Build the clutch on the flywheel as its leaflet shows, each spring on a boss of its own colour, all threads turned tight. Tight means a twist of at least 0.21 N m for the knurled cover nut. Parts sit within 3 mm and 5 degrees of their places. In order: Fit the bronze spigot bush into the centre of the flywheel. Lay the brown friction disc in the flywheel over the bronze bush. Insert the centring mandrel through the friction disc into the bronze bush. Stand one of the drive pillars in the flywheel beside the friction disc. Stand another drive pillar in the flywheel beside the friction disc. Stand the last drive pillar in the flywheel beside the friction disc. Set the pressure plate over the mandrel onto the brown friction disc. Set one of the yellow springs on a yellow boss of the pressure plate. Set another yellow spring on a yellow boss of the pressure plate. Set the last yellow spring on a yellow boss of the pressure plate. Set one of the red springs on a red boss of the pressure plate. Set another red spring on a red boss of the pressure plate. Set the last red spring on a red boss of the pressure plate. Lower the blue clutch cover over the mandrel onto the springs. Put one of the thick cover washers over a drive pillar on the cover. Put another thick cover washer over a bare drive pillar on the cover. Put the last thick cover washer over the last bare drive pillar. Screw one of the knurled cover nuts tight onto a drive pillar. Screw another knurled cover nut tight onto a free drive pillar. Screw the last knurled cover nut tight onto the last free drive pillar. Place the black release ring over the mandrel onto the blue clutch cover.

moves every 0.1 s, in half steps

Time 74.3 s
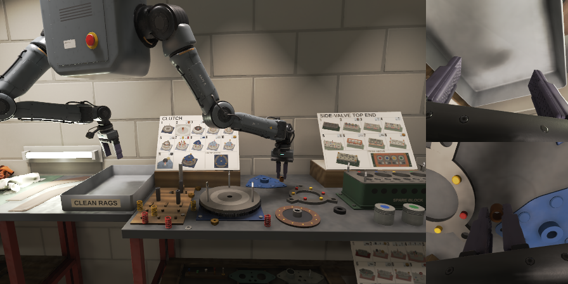C510 R576590507500600500408500539018e503513461 L376565527512598516420500560094e317501445

B448483501
B444482500
B443482500
B446483501
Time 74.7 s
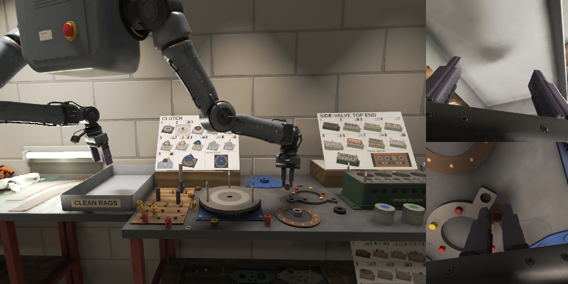C510 R575590481500600500408500538018e502513436 L374566501512598515420500560094e315501420

B452485501
B461488501
B473491500
B486495500
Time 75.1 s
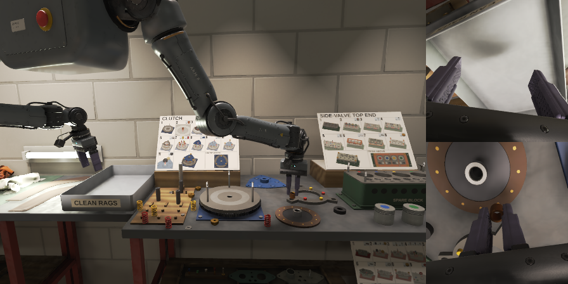C510 R573590462500600500408500538018e501513417 L373566482512598515420500560094e314500401

hold
hold
hold
hold
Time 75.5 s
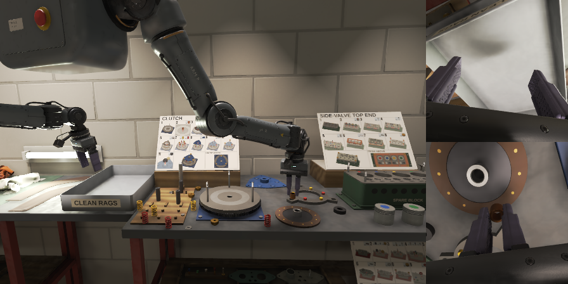C510 R573590463500600500408500538018e501513417 L373565482512598516420500560094e314501400

hold
hold
hold
R479498503500498500500
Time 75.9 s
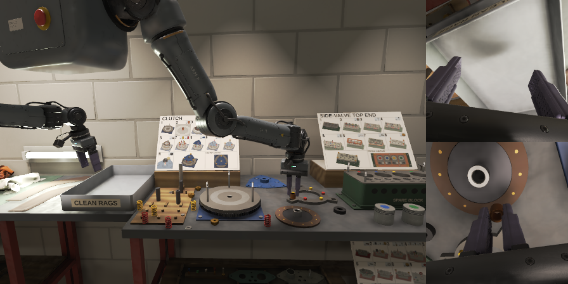C510 R573590462500600500408500538018e501513416 L373566481512598516420500560094e314501400

R456498510500494500500
R428500516500492500500
R415496520500490500500
R407494519500488500500
